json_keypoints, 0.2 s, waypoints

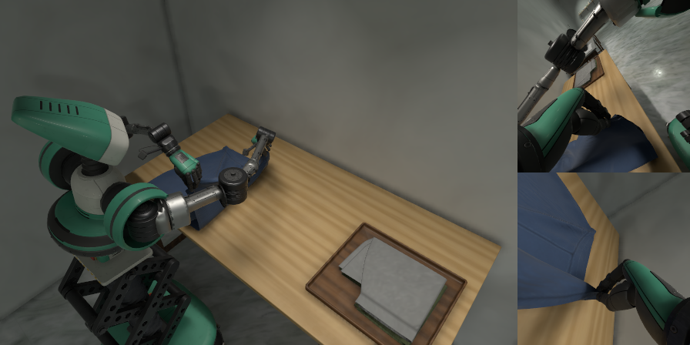R 719 -97 892, 33 -9 -94, 28 96 1, 0, tips 15 39 124, 21 52 126, 6 51 126, -13 47 122, -28 49 110. L 304 -99 1004, 0 -12 -99, -4 99 -12, 0, tips 14 -41 125, 20 -54 126, 5 -52 126, -13 -47 122, -28 -49 109. Base. Camera -227 -953 1930, 54 51 -67, 65 -76 -5
{"right": {"points": [678.8, -86.6, 1005.0, 715.9, -106.7, 892.2, 721.5, -87.5, 892.4], "thumb": [14.7, 39.0, 124.4], "index": [21.1, 52.2, 126.2], "middle": [6.1, 51.4, 125.6], "ring": [-12.9, 47.0, 121.6], "little": [-27.9, 49.4, 109.5]}, "left": {"points": [304.6, -84.6, 1122.9, 303.9, -89.5, 1002.6, 304.7, -109.3, 1005.1], "thumb": [14.1, -40.9, 125.2], "index": [20.4, -53.8, 126.3], "middle": [5.1, -52.0, 125.8], "ring": [-12.8, -47.4, 121.5], "little": [-27.9, -49.3, 109.5]}, "base": [0.0, 0.0, 0.000]}

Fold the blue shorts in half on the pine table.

{"right": {"points": [678.7, -81.4, 1005.5, 715.8, -102.6, 892.9, 721.5, -82.8, 893.0], "thumb": [20.2, 76.2, 104.3], "index": [18.9, 29.2, 114.9], "middle": [4.8, 40.8, 119.1], "ring": [-12.8, 47.0, 121.6], "little": [-27.9, 49.3, 109.5]}, "left": {"points": [304.7, -78.7, 1123.4, 303.8, -85.2, 1003.1, 304.7, -105.0, 1005.8], "thumb": [19.8, -79.9, 104.6], "index": [19.4, -31.5, 116.0], "middle": [5.0, -40.7, 119.6], "ring": [-12.7, -48.1, 121.9], "little": [-27.8, -49.3, 109.5]}, "base": [0.0, 42.6, 0.000]}
